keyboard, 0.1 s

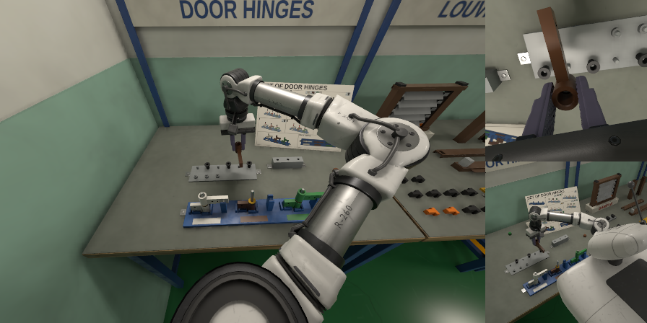R -16 376 471, 2 100 3, -99 2 -13, 24. Base. Camera 518, 0 69 72, 100 0 0

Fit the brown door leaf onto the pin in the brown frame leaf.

> d4 r7 s20 k1 q10 l1 x8
